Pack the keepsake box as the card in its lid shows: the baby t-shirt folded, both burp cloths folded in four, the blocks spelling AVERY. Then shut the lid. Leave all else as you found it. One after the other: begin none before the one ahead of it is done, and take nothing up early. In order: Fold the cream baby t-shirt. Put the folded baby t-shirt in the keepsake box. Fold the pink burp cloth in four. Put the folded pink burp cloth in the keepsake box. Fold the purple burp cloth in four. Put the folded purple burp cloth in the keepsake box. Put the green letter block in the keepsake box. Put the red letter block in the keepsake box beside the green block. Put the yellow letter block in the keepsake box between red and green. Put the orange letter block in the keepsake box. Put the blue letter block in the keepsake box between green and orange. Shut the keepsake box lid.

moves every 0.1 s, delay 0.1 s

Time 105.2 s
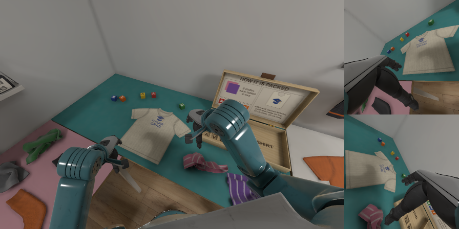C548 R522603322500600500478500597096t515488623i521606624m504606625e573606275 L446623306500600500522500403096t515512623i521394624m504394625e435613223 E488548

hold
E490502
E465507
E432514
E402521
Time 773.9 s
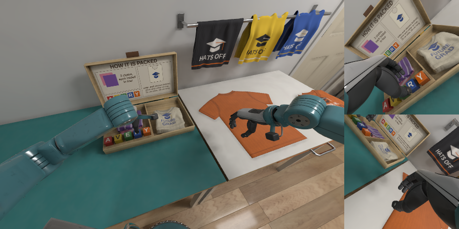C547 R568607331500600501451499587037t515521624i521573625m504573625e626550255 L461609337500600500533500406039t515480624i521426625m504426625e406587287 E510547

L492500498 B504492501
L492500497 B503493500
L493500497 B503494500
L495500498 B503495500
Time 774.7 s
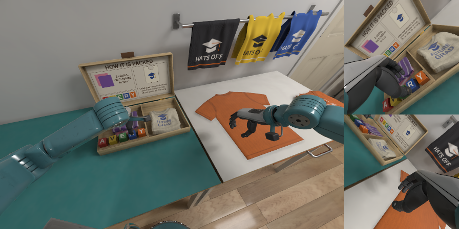C547 R569607331500600501451499587037t515521624i521573625m504573625e627550255 L456609335500600500533500406039t515480624i521426625m504426625e402586284 E510547

hold
hold
hold
hold
L501485508502500501500t500499500i500501500m500501500
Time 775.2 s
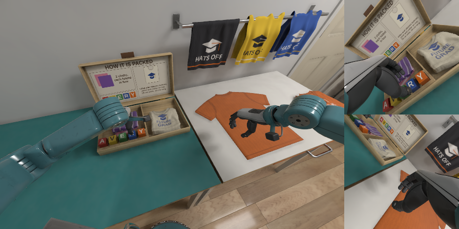C547 R569607331500600501451499587037t515521624i521573625m504573625e627550255 L456609335500600500533500406039t515480624i521426625m504426625e401586283 E510547

L501470517504501501500
L501464521504501501500
L501464520504501501500
L501464521504500502500
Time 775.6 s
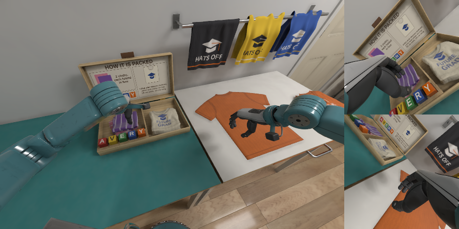C547 R569607331500600501451499587037t515521624i521573625m504573625e627550255 L456597342498600505533505406038t515479624i521427625m504427625e404582289 E510547

L502465522505500502500t500498500i500502500m500502500e509481520
L502466525505500502500t500496500m500501500e508479519
L502466527505501501500t500498500i500501500m500501500
L502467529505501501500t500495499i500503500m500501500
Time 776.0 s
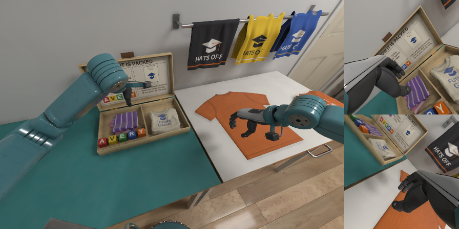C547 R569607331500600501451499587037t515521624i521573625m504573625e627550255 L457582353496599512532512406034t515477624i521429625m504428625e408574297 E510547

L502467530505500502500t500501500i500500501
L502467530505500502500
L502467530506500501500i500499500
L502467530506500501500
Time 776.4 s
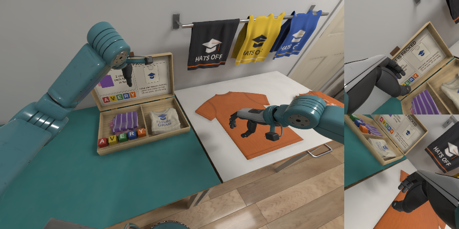C547 R569607331500600501451499587037t515521624i521573625m504573625e627550255 L457567366494598518531519407033t515477624i521429626m504429625e414566304 E510547

L502469528505500502500
L502481517503500501500
L501494506502500500500
hold
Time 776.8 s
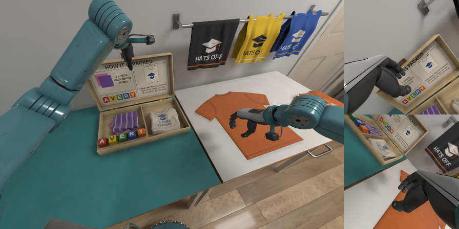C547 R569607331500600501451499587037t515521624i521573625m504573625e627550255 L458557376492597524531525408033t515477624i521429625m504429625e419558309 E510547

hold
L496496512t500498500i500503500m500502500
L492492524499500500500i500501500m501500500
L490490529t500492499i500505499m500502500
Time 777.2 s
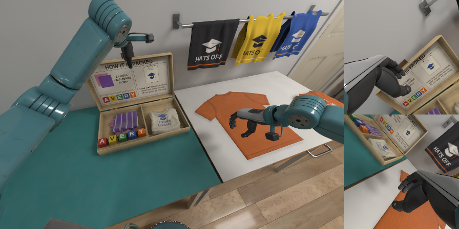C547 R569607331500600501451499587037t515521624i521573625m504573625e627550255 L457556379492597524531525408032t515477624i521430625m504430625e419557309 E510547

L490490529499500500500t500497500i500502500m500503500
L490491529499500499500t500495499i500504499m500502500
L490494530499500499500t500501500i500500501
L489499532t500499500i500501500
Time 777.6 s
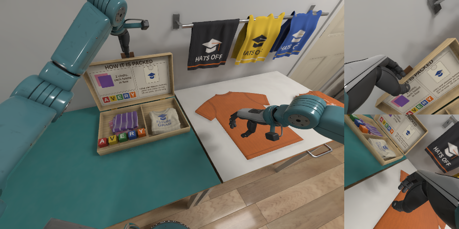C547 R569607331500600501451499587037t515521624i521573625m504573625e627550255 L452552392493597521531523408024t515472624i521434625m504432625e423551312 E510547

L489503533500500500500t500494499i500504499m500502499
L489506535500500500500t500501501i500501500m500500501
L489508533500500500500t500495499i500505499m500502500
L493506520500500500500t500503501i500498501m500501501
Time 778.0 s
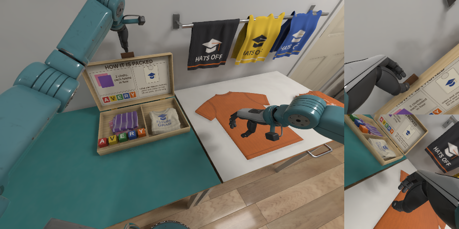C547 R569607331500600501451499587037t515521624i521573625m504573625e627550255 L447553406493598520531521407021t515470624i521436625m504432625e429544314 E510547

L498502507m500502500
hold
hold
Lt500499500i500501500
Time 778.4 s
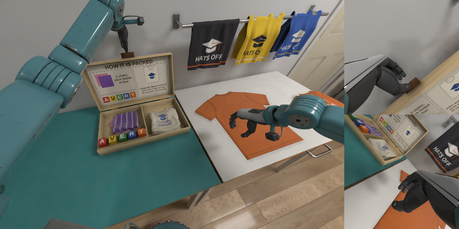C547 R569607331500600501451499587037t515521624i521573625m504573625e627550255 L446554409493598520531521407022t515471624i521435625m504434625e432541315 E510547

L499502501t499500500i500501500m500501500
L499504502t499500500
L499506503t500501500
L499506503
L499505502t500499500m500501500
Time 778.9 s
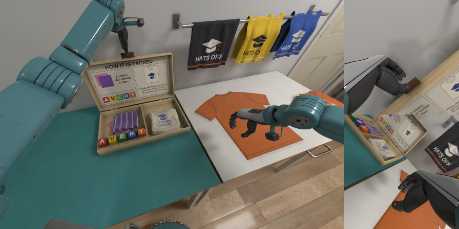C547 R569607331500600501451499587037t515521624i521573625m504573625e627550255 L446556410493598520531521407021t515471624i521435625m504435625e432542315 E510547

L500505500t500499500
L500505499
L500506499
L500506499
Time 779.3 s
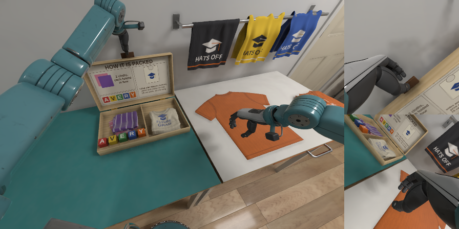C547 R569607331500600501451499587037t515521624i521573625m504573625e627550255 L446558411493598520531521407020t515471624i521435625m504436625e432543315 E510547

L500506499
L500505499
L500505499
L500504499
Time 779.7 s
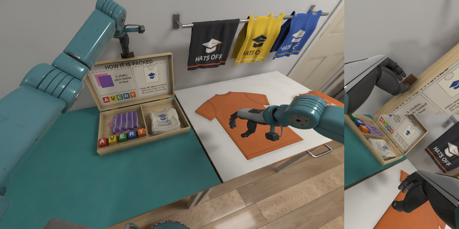C547 R569607331500600501451499587037t515521624i521573625m504573625e627550255 L446561410493598520531521407020t515471624i521435625m504436625e431545314 E510547

hold
hold
hold
Lt500497500i500505500m500504500
Lt500496500m500505500
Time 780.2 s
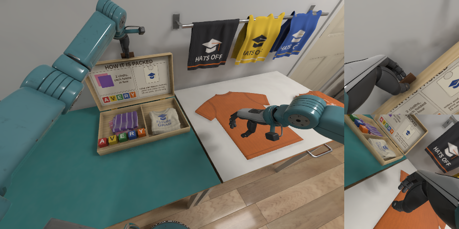C547 R569607331500600501451499587037t515521624i521573625m504573625e627550255 L446561410493598520531521407019t515470624i521436625m504436625e431546314 E510547

Li500505500m500505500
Lt500501500i500506500m500505500
Lt500502500i500505500m500505500
Li500506500m500505500
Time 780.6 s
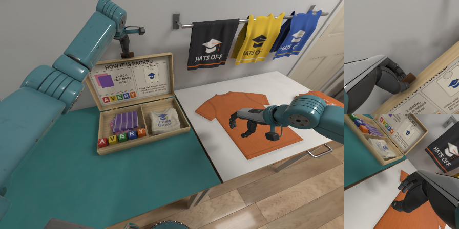C547 R569607331500600501451499587037t515521624i521573625m504573625e627550255 L446561410493598520531521407010t515467624i521442626m504442625e431546314 E510547

Li500506500m500505500
Lt500500501i500503500m500501500
Lt500496499i500503498m500501499
Lt501492498i500505497m500501498
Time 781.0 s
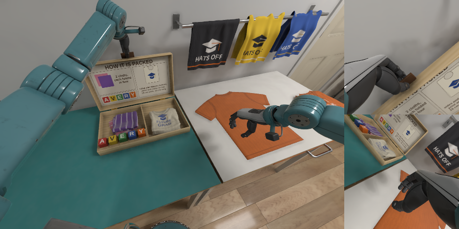C547 R569607331500600501451499587037t515521624i521573625m504573625e627550255 L446561410493598520531521407007t515468624i521446626m504446626e431546314 E510547

Lt501490497i499506497m500503498
hold
Li499507498m500504499
Lt501491498
hold
L500499499
L501499496e494500499
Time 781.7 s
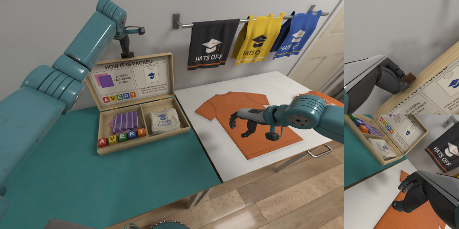C547 R569607331500600501451499587037t515521624i521573625m504573625e627550255 L446561410493598520531521407005t515466624i521447626m504446625e431546314 E510547

L503498493
L504497490501500500500
L504497487502500500500
L505497484502500500500
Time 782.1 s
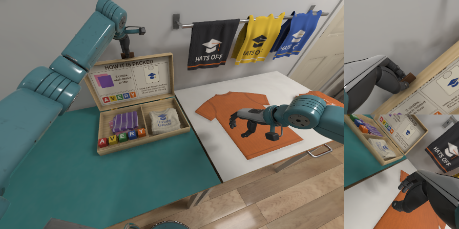C547 R569607331500600501451499587037t515521624i521573625m504573625e627550255 L447561407493598521531522408005t515466624i521447626m504446626e428547314 E510547

L506497482502500501500
L507497481502500501500
L507498480502500501500
L507499478502500500500
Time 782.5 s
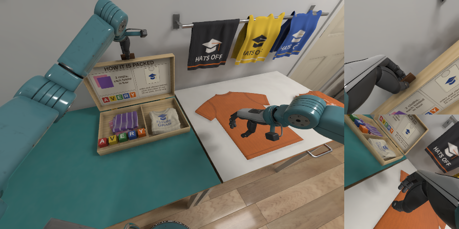C547 R569607331500600501451499587037t515521624i521573625m504573625e627550255 L449559400492597524531526408005t515466624i521447626m504446625e423552312 E510547

L508500477502500500500
L508501477502500501500
L508502477502500501500
L508503477502500501500
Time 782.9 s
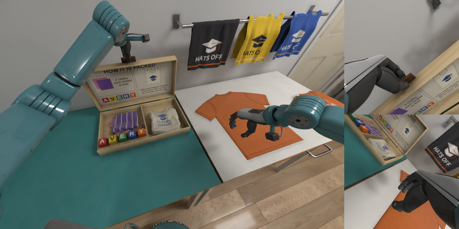C547 R569607331500600501451499587037t515521624i521573625m504573625e627550255 L452559390491596528531529410004t515466624i521447626m504447625e419557310 E510547

L508503478502500501500
L508504479504500501500e492507495
L507505480505500502500
L506505482505500502500
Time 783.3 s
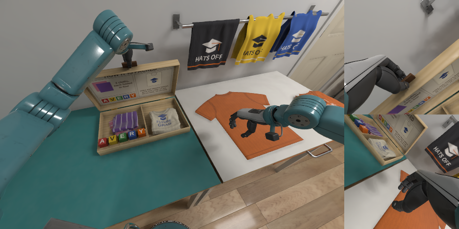C547 R569607331500600501451499587037t515521624i521573625m504573625e627550255 L456560381490594533530534411004t515466624i521448625m504447625e416561307 E510547

L505504487504500501500
L503502494
L501501499
Lt501490497i500505498m500502499
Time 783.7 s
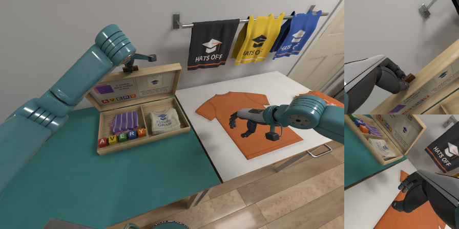C547 R569607331500600501451499587037t515521624i521573625m504573625e627550255 L458561375488592538530540413004t515466624i521448625m504447625e414563306 E510547

hold
L501501498500500501500
L504503492502500502500t500491497i500504498m500501499
L506506487504500502500t500492497
L506507483506500502500
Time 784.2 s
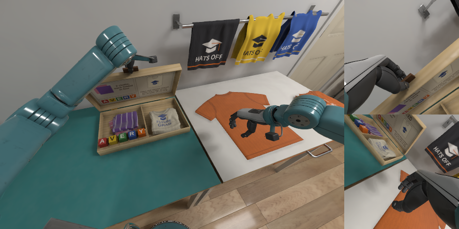C547 R569607331500600501451499587037t515521624i521573625m504573625e627550255 L458562374486591539529541414004t515466624i521448625m504447625e414564305 E510547

L507509480507500502500
L508511478507500503500t501492498i499504499
L508512476508500503500
L508514477508500503500m500501500
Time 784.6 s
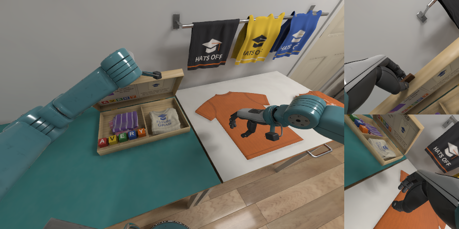C547 R569607331500600501451499587037t515521624i521573625m504573625e627550255 L461565366483586548527551418004t514466624i521447625m504447625e413569303 E510547

L508515477508500503500e498510494
L508516478507500502500e499510495
L507517479507500502500e501511494
L507518480506499502500e502513493
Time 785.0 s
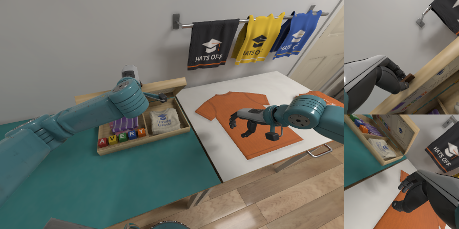C547 R569607331500600501451499587037t515521624i521573625m504573625e627550255 L464571356480579558525561425005t514466624i521447625m504446625e412573300 E510547

L507518481506499502500e504517491
L507520482506500502500e505522487
L506521482506500502500e505524485
L506521482506500502500e505524483
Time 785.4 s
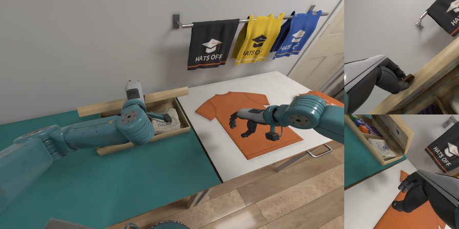C547 R569607331500600501451499587037t515521624i521573625m504573625e627550255 L467578348478573565523569431005t514466624i521447625m504446625e413581296 E510547

L506522484506500503500e504524480
L506523485506500503500e504523478
L505523486506500502500e503522477
L505524487505500501500t503492498e503521477
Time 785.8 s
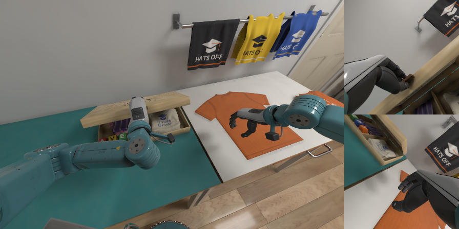C547 R569607331500600501451499587037t515521624i521573625m504573625e627550255 L470587341475566571521575438005t514467624i521447625m504446625e415591288 E510547

L504523488504500501500e503519477
L504522490503500501500e503517477
L503520492503500501500e503515477
L503520493502500501500e503514477
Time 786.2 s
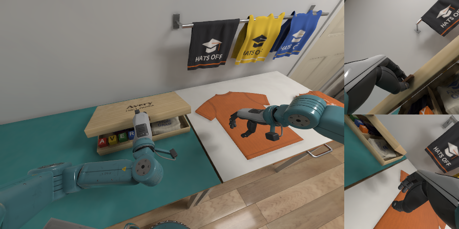C547 R569607331500600501451499587037t515521624i521573625m504573625e627550255 L471597335474560575519580443006t514467624i521448625m504447625e416599278 E510547

L503520494502500501500e503513478
L502518495e503511479
L502515496501500500500e503509481
L502512497501500500500e503507485
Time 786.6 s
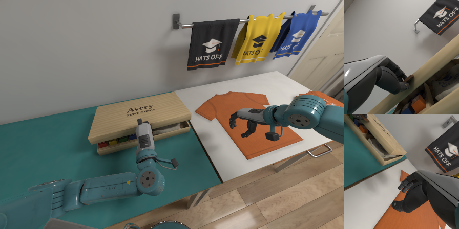C547 R569607331500600501451499587037t515521624i521573625m504573625e627550255 L472605332473558577518582445006t515468625i521448625m504447625e418604268 E510547

L501510498i500503499m500500501e502505490
L501505500500500500500
hold
hold
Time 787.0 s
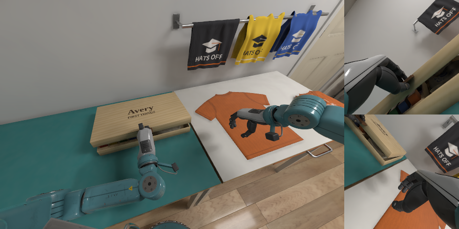C547 R569607331500600501451499587037t515521624i521573625m504573625e627550255 L473609331473556578518583447007t515469625i521448625m504447625e418607263 E510547

hold
L500500501
L501502500
L501504500500500499500
L501505500
L501505500
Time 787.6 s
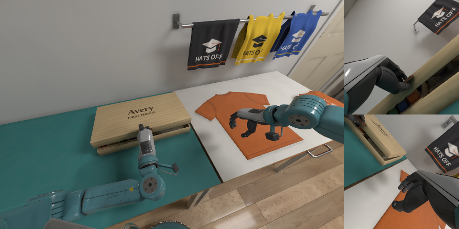C547 R569607331500600501451499587037t515521624i521573625m504573625e627550255 L473610331473556579518583447007t515469625i521448625m504447625e419607263 E510547

L501505500
L501505500500500500500
L501505500
L501505500
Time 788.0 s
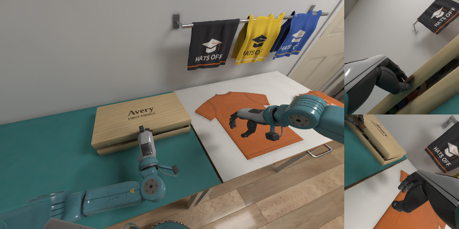C547 R569607331500600501451499587037t515521624i521573625m504573625e627550255 L473612330473555579518584448008t515470625i521448625m504447625e419607262 E510547

L501506500
L501506500
L501505500500500500500
L501505501
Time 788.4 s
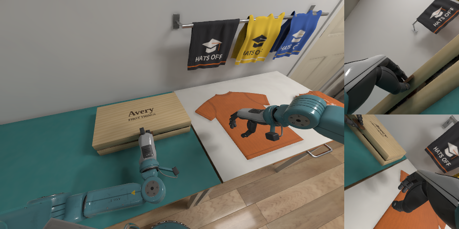C547 R569607331500600501451499587037t515521624i521573625m504573625e627550255 L473614330473555579518584448009t515470625i521447625m504446625e419607261 E510547

L501505501
L501505501500500499500
L501506501
L501505501
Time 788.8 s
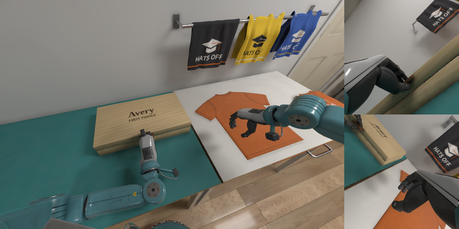C547 R569607331500600501451499587037t515521624i521573625m504573625e627550255 L473617330472554580517584449009t515471625i521447625m504446625e420608261 E510547

L500500501500500500500
L500500502499500500500
hold
Lt500488497i500503499
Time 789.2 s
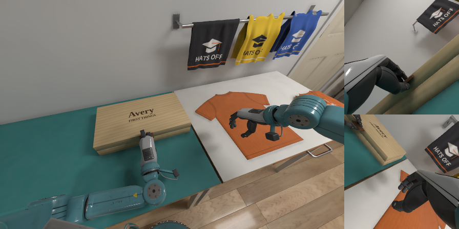C547 R569607331500600501451499587037t515521624i521573625m504573625e627550255 L473617329472553580517585450009t515470625i521447626m504446626e420608260 E510547

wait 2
Lt501490497
L501500500t500495499i500501500m500501500
L503500495t500501500i500499500m500499500
L505500487499501499500i500499500
L508499477t500502500i500499500m500498500e505506481
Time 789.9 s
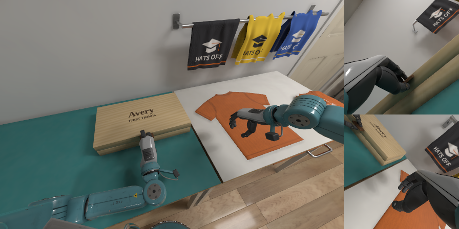C547 R569607331500600501451499587037t515521624i521573625m504573625e627550255 L474617328472553580517585450010t515470625i521445626m504445626e420608260 E510547

L509498473t500503500i500498500m500498500e508508475
L505498481t500504500i500495500m500495500
Lt500506499i500488499m500489499
Lt500503499m500491499
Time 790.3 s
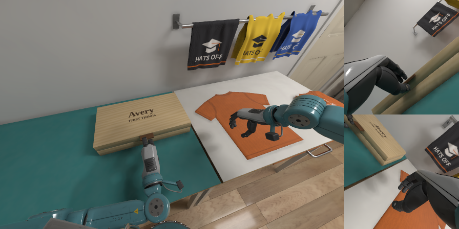C547 R569607331500600501451499587037t515521624i521573625m504573625e627550255 L477616319473554580518584449015t515473625i521443626m504442626e422611253 E510547

Lt500500499i500493500
Lt500498500
L501497500t500501500i500497500m500496500
L501494500i500497500e502501495
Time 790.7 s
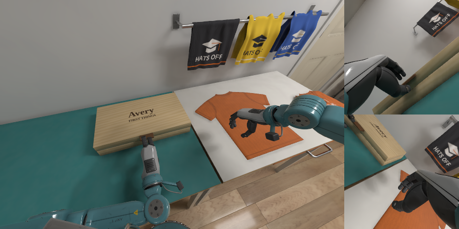C547 R569607331500600501451499587037t515521624i521573625m504573625e627550255 L477616319473554580518584449027t515475624i521433626m504433625e422611252 E510547

L500492500t500507500i500492500m500492500e502501495
L500492500t500502500i500497500m500498500
L500492500t500506500i500494500m500494500
L500492500t500502500i500498500m500498500
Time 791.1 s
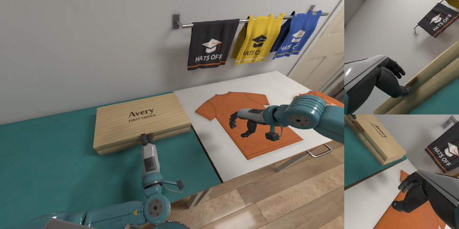C547 R569607331500600501451499587037t515521624i521573625m504573625e627550255 L477613319473554580518584449037t515479624i521427626m504427625e423611251 E510547

L500491500t500507500i500493500m500493500
L500492501t500511500i500489500m500489500
L500495500
hold
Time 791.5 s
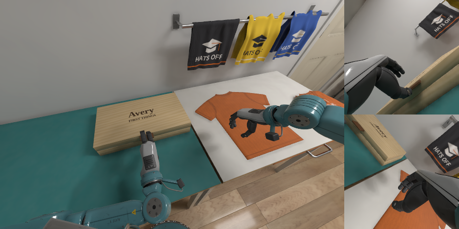C547 R569607331500600501451499587037t515521624i521573625m504573625e627550255 L477610319473554580518584449050t515485624i521421626m504421625e423611252 E510547

L500500500
hold
R500499500
R500495500e499502498 L500496500e503498489
R500488500e498502496 L500488500e506493478
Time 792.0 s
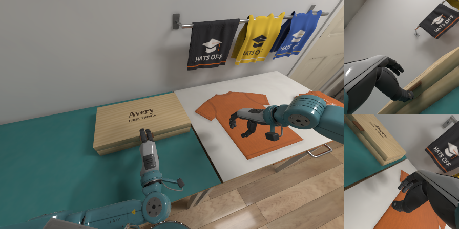C547 R569607331500600501451499587037t515521624i521573625m504573625e627550255 L477609319473554580518584449062t515492624i521415626m504414625e423611252 E510547

R500480499501500500500e496497495 L500480499e508487473
R500475499e496492495 L500475499e509483474
R500475500e495490496 L500475499e509481478
R500477500e495489497 L500477500e507480483
